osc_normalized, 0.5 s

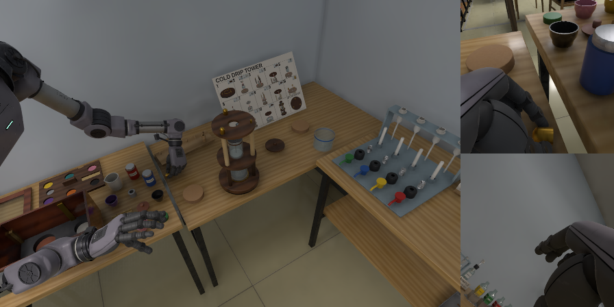R 399 -185 339, 87 -8 -49, 50 20 84, 96, tips 15 -12 123, 26 105 124, 5 106 125, -16 106 122, -40 102 103. L 344 329 13, -49 -9 -87, -38 92 12, 5, tips 14 -32 124, 21 -59 126, 5 -44 70, -11 -40 62, -27 -38 56. Base. Camera 593 -565 925, 4 73 -69, 99 -14 -10

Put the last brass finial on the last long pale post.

[0.000, 0.000, 0.000, 0.000, 0.000, 0.000, -1.00, 0.000, 0.000, 0.000, 0.000, 0.000, 0.000, 0.000, 0.000, 0.000, 0.000, 0.000, 0.000, 0.000, 0.000, 0.000, 0.028, -0.007, 0.108, -0.003, -0.031, 0.000, 1.00, 0.009, -0.057, -0.022, 0.000, 0.055, -0.030, 0.000, -0.001, -0.029, -0.001, -0.007, -0.023, 0.000, -0.006, -0.017, 0.000, 0.000, 0.000]
